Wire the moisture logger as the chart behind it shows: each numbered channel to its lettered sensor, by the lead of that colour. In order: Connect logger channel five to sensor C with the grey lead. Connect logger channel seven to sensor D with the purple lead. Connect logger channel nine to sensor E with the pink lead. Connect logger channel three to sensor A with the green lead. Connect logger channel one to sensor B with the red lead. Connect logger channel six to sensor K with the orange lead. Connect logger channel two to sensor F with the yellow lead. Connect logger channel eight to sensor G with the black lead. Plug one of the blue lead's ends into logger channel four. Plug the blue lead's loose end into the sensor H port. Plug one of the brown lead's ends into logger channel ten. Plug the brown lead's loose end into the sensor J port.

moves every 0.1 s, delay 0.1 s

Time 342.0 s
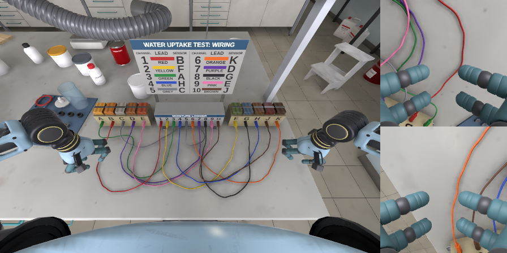C556 R598635306501600503406500534029t519478609i519523609m481523610r481478609e626551239 L414628301500600500418500443028t519522609i519478609m481478609r481522609e370549242 E500556

R512488448498517501500e490491443
R509490457498514501500e489492454
R507493467499510500500
R504496480499506500500
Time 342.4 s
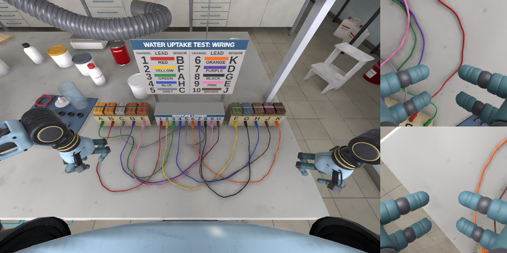C555 R602631290500600501414500552029t519478609i519523609m481523610r481478609e623548221 L414628301500600500418500443028t519522609i519478609m481478609r481522609e370549242 E500556

R502498490
hold
hold
hold
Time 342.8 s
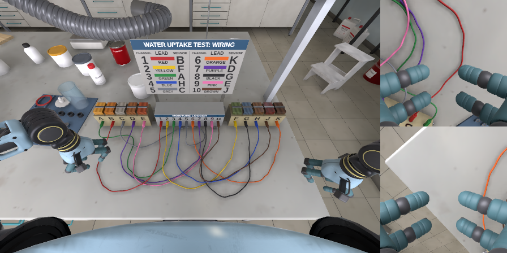C555 R603630285500600500417500556029t519478609i519523609m481523610r481478609e622547216 L414628301500600500418500443028t519522609i519478609m481478609r481522609e370549242 E500556

hold
hold
hold
hold
